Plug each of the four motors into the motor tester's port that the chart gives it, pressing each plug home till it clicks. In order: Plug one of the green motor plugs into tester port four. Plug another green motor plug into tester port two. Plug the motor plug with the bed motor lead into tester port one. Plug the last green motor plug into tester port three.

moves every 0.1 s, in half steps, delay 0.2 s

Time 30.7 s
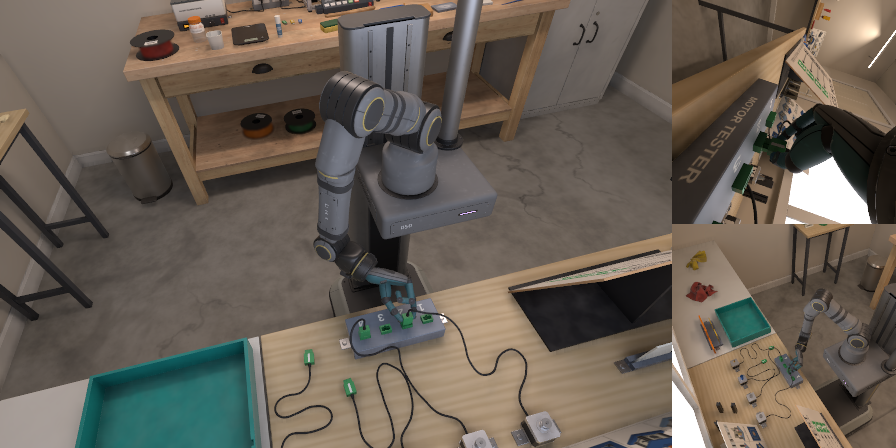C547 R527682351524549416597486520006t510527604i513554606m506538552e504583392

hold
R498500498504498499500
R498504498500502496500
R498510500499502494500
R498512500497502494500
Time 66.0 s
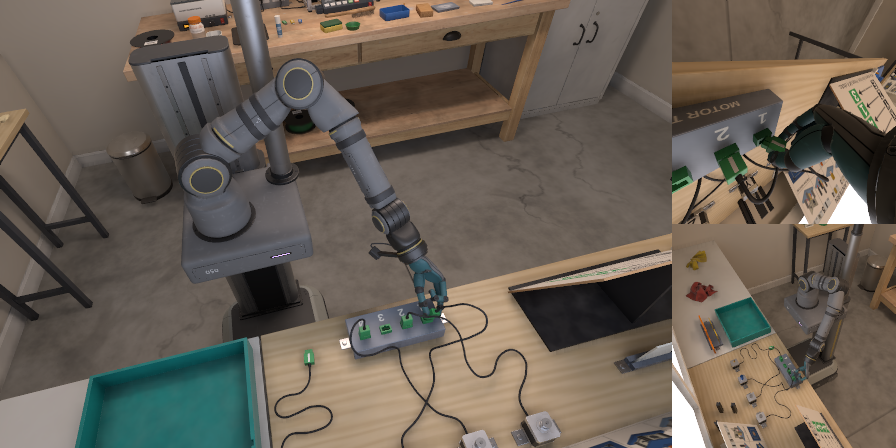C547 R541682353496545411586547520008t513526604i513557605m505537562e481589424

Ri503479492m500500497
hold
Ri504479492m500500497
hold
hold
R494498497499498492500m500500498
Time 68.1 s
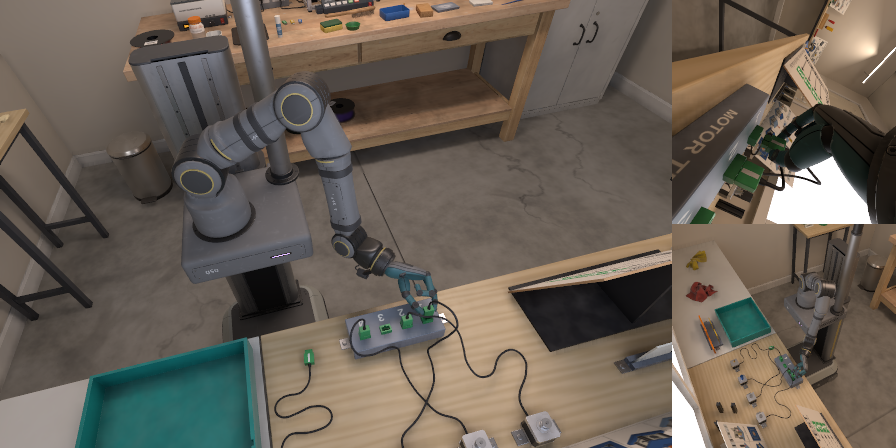C547 R538679353528537411596489525006t513528604i515555605m505538552e482588406

hold
R499500496505504497500
R501502494509508493500
R501504494511508491500
R499504496507506491500
R498504498
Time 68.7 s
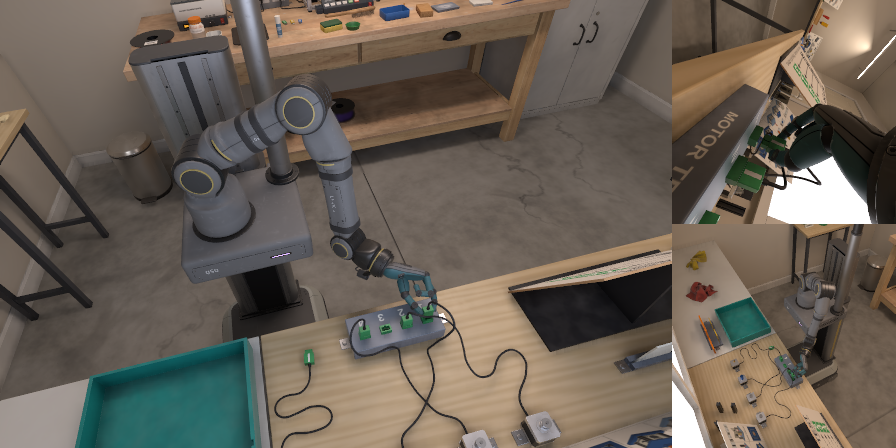C547 R538680353528537411596485524006t513528604i515555605m505538552e483589405

R498506500
R498508500
R498510500500502500500t504520492
R498510500498502500500
R498510500498504500500
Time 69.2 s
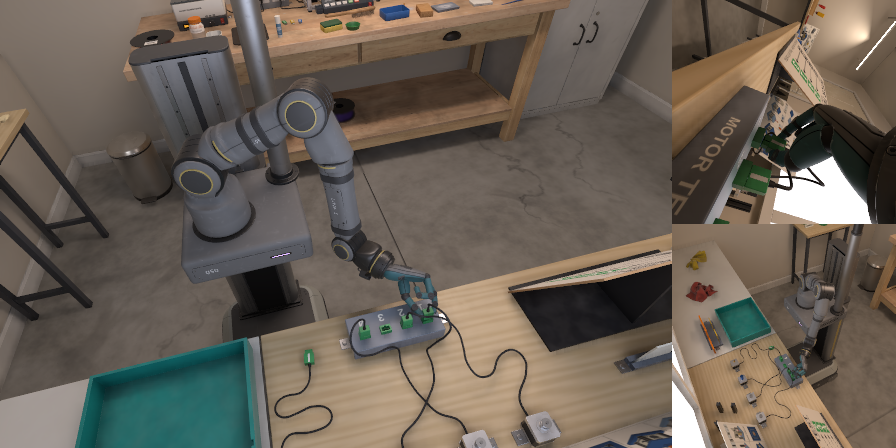C547 R538681353527539412596481521006t513528604i515555605m505538552e484590404

R498508500498502498500
hold
R498504500500500500500
R498504498
hold
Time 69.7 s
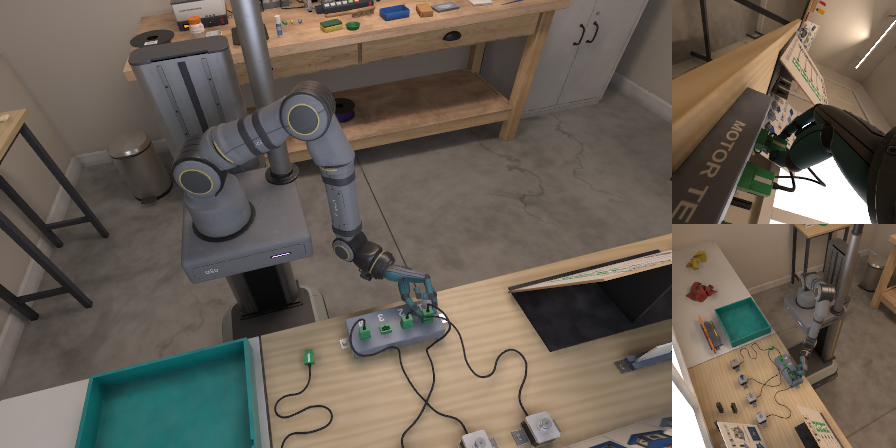C547 R538682353526537411596480519006t512528604i514555605m505538552e484592405

Rt506520492
R496504497504498503500t507525489i503474489
R497504495512496504500t507526488i503473488
R499504496517494506500
R501502496521494509500
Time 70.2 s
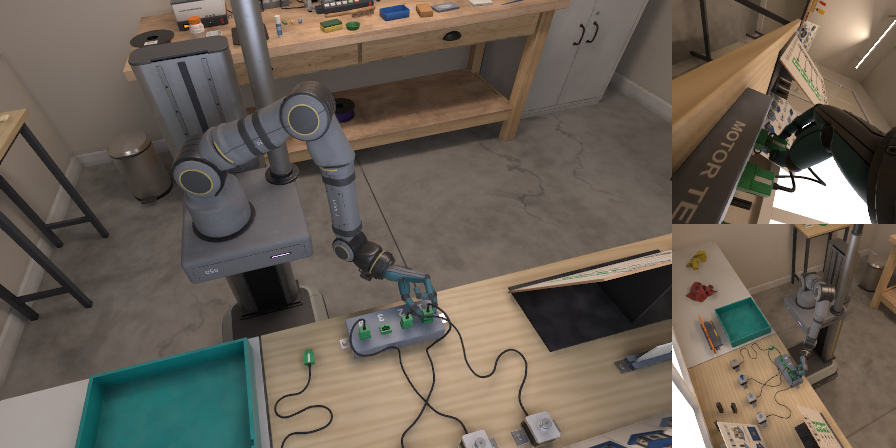C547 R538682353526537411596480519006t512528604i514555605m505538552e484592405

R499504496519494511500
R498508498
R498512498
R498514500501500504500
R496514499501500504500
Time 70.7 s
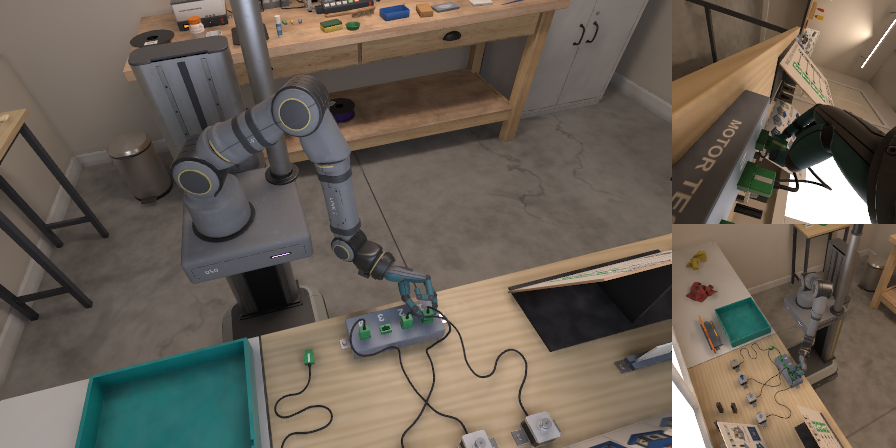C547 R538682353527548417596482521006t512528604i513555605m505538552e482588402

hold
hold
hold
R496512501
R495512503
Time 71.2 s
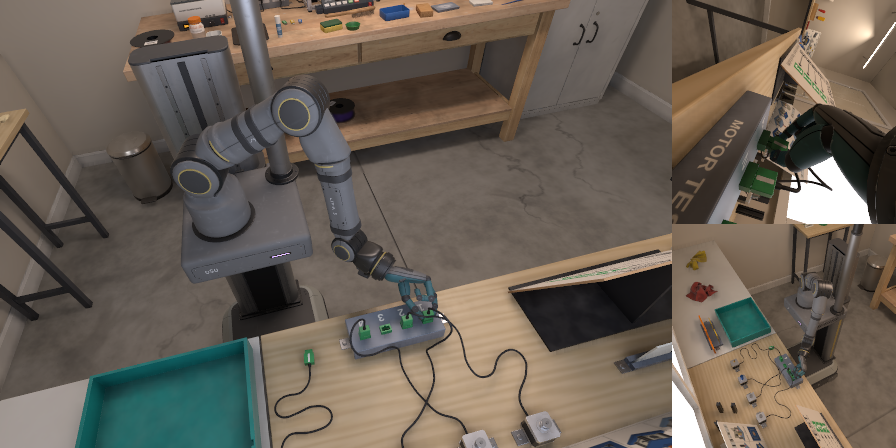C547 R538683353527548417596483521006t511529603i513556605m505538552e482588402

hold
R495514505
R495516503
R495518503
Rt510525488
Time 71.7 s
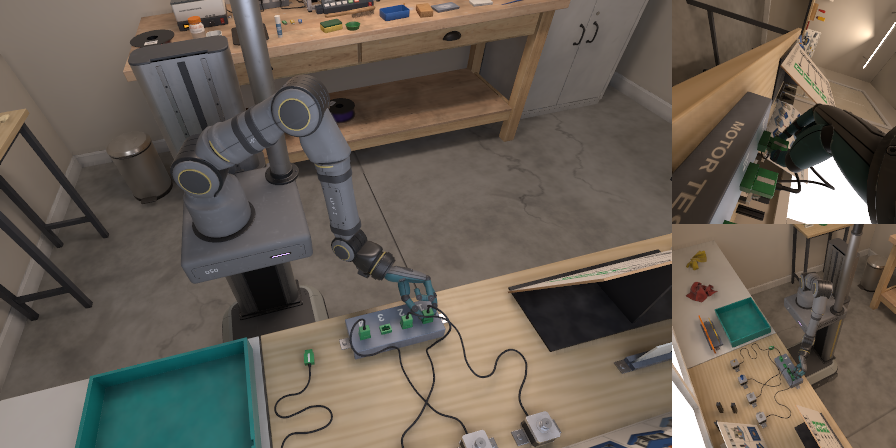C547 R538683353527548417596483521006t511529603i513556605m505538552e482588402

hold
Rt506525489
hold
hold
R494512497
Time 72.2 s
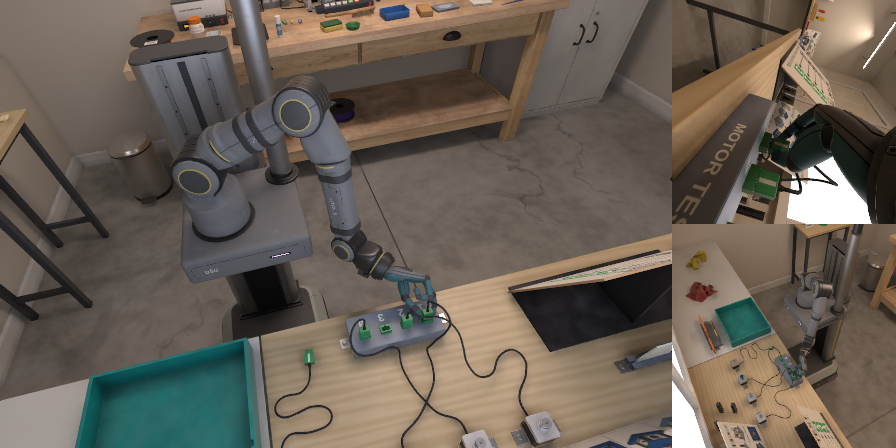C547 R538683354527548417596483521005t509529603i513556605m505538552e482588402

hold
hold
hold
R492512497t512530484i507466482
Rt512532482i507464480
R491514495
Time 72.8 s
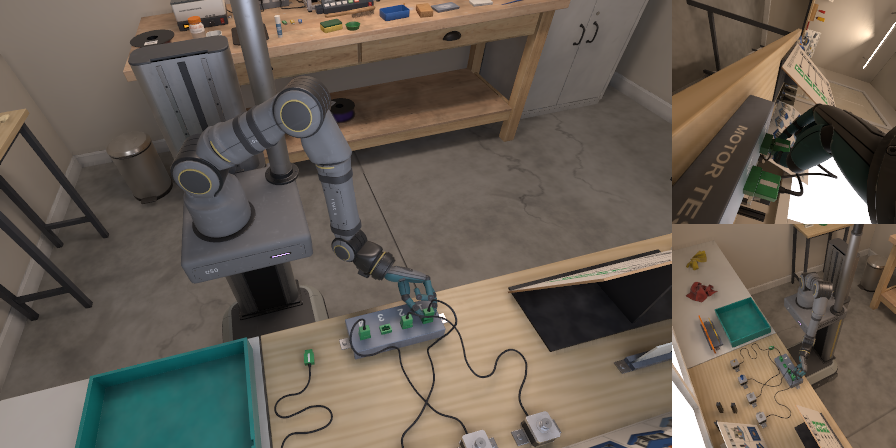C547 R538684354527548417596483521005t506530603i513556605m505538552e482589402

R491516495
R491518495
R491520495501500504500
R491522495t511531483
R491522495
hold
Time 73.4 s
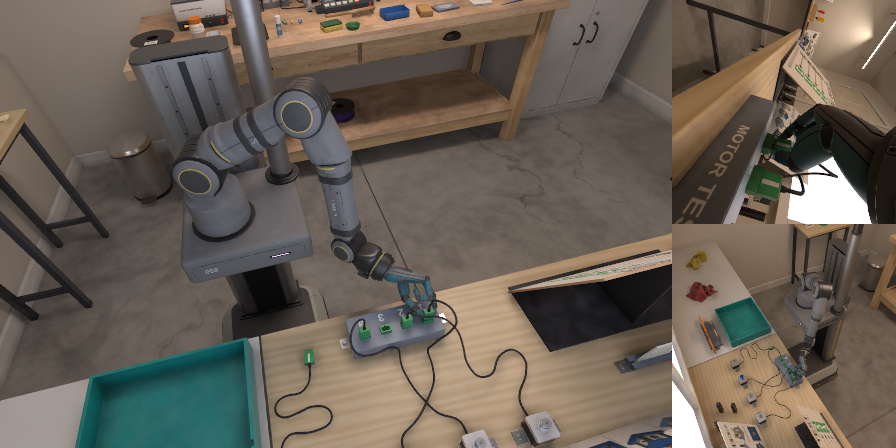C547 R538684354527548417596482521003t505532602i512557605m505538552e483589402

R491518493
hold
hold
hold
R489516492
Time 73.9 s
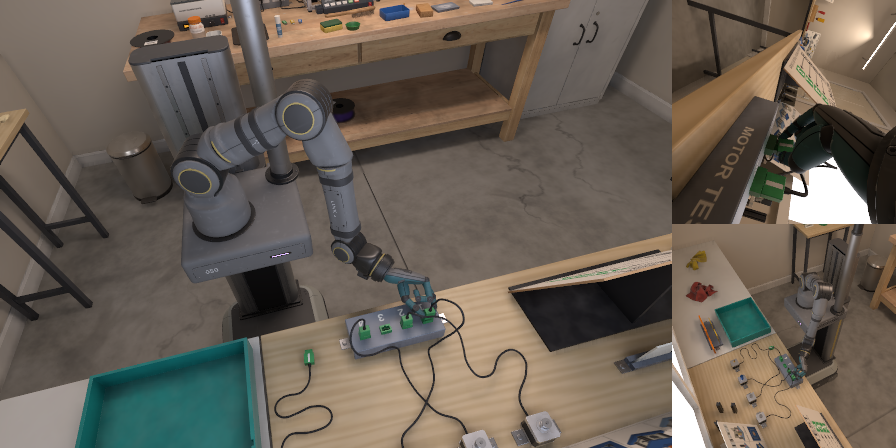C547 R538685354527548417596482521002t501534601i512557605m505538552e483590402

R487516492502500502500
hold
R487516492502500500500
R485516492
hold
R487516490502502502500
R487516492
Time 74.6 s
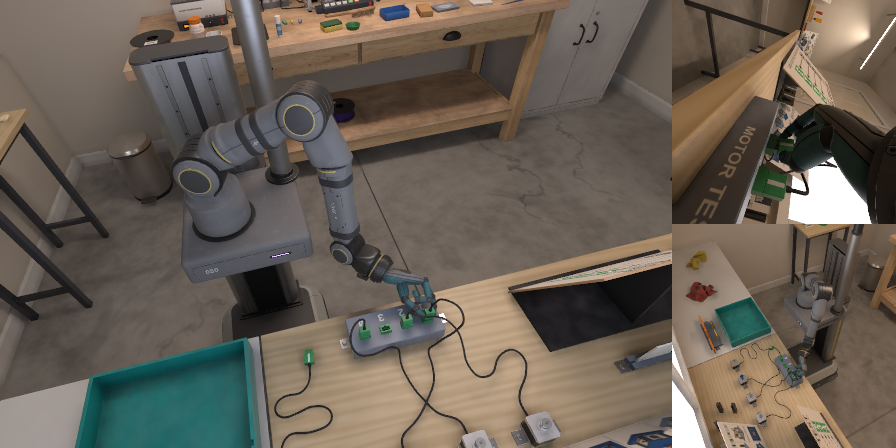C547 R537685354529548417596481522001t501535600i512559605m505538552e483590402

hold
hold
hold
R495508495501502506500t508514495i503478493
R501500496503502510500t500499500i500499500
R505494497508500515500i500501500
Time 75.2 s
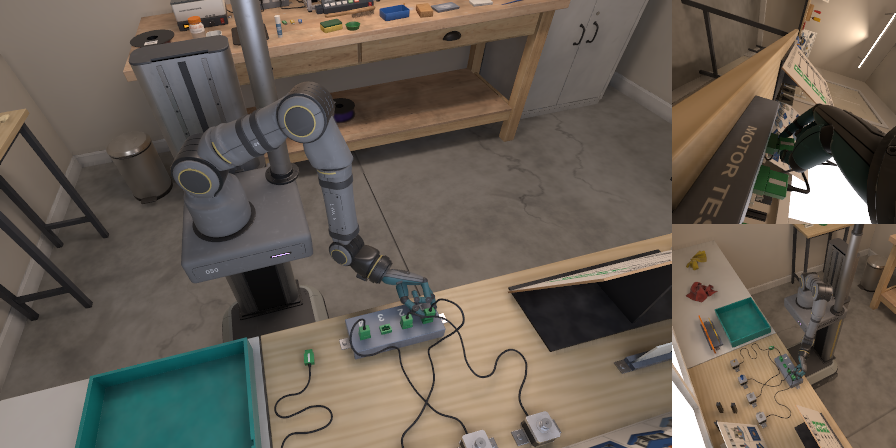C547 R537686354529548417595480522000t501536600i512560605m505538552e484591402

R508490497513498520500t501498500
R510484497523496523500t502498500i501501500
R510480497531496526500t501498500i500502500
R508478497537496527500t506487503i500506500m500499504
R505476495539498526500t510484503i500503500m500498506
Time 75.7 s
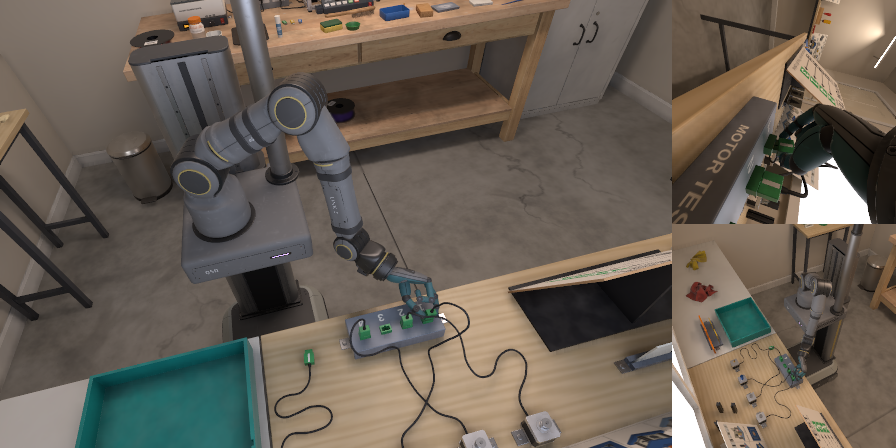C547 R538685354523557421597489521006t500531600i513562606m505538552e481586401

R503476494541498522500t513483503i500500499m500499507
R501478494540498518500t508492502i500497500m500500505
R499482492539500513500t503499501m500500504
R497486492535500511500
R497490494m500500502
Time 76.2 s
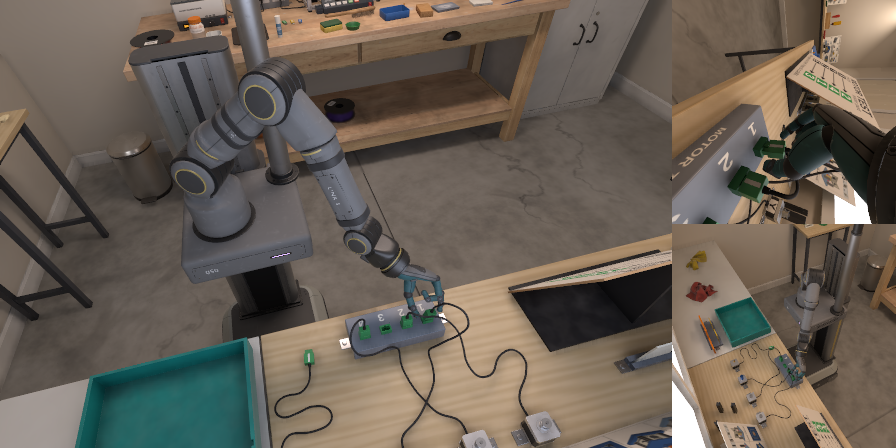C547 R539681354514579440598499521024t513514604i512564605m505536560e472576395

R499494496514500504500t500501500
R498496498
hold
hold
hold
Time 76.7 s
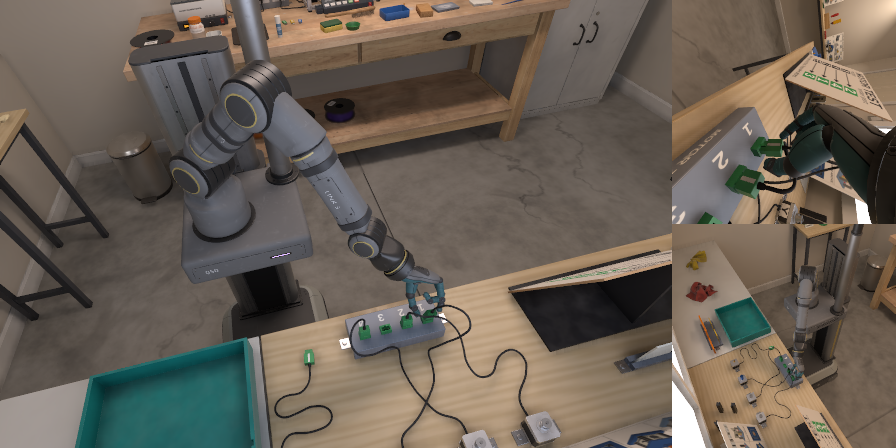C547 R539680353510587451598500521021t512516605i512563606m505536562e467574387

R499502494508498501500
R499502490514498502500t500503500i500496500
R500500488514498502500t500505500i500494500
Rt500505500i500493500
R499498496504500501500t500505500i500493500
Rt500505500i500499500
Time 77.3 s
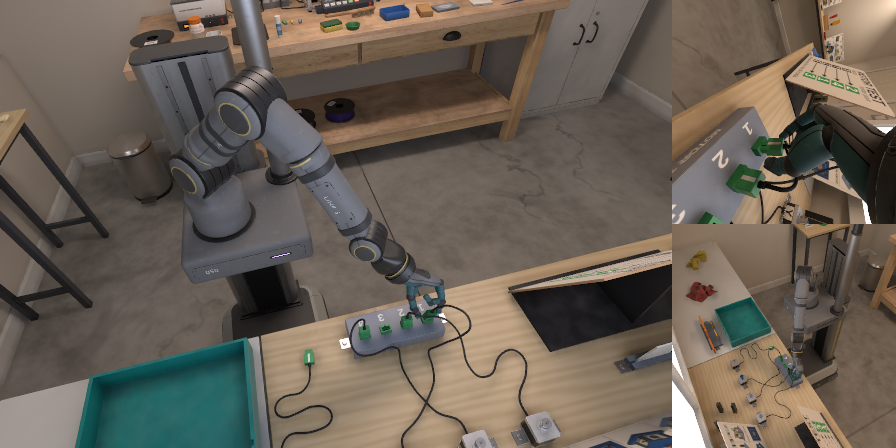C547 R539680352510589456598500522018t513518605i512560606m505536562e465575382

Rt500502500
Rt501508498i502490497m500500499
Rt501515495i503480493m500500497
Rt502521492i504475490
R497502504494500499500t502521492i504478491m500500497
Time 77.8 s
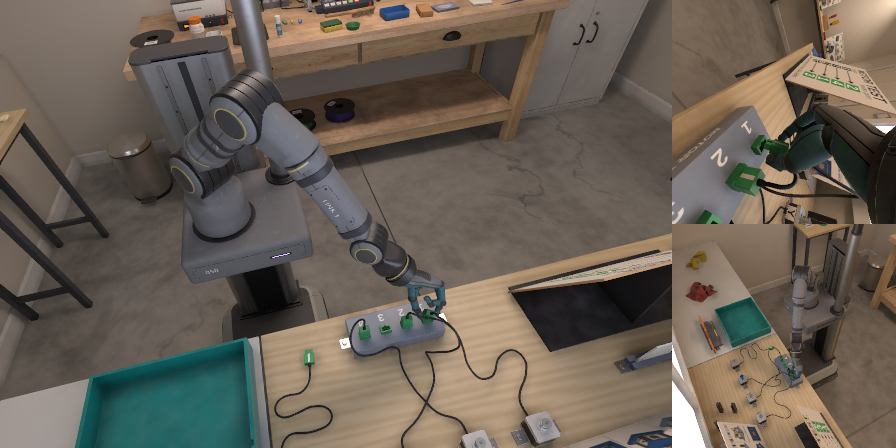C547 R539680352510590457598500522011t513523605i513557606m505536562e464575381

R497502504488500496500t502522492i503480492m500500497
R497502506482500496500
R495502503482500496500m500500497
R496502501
R496504499
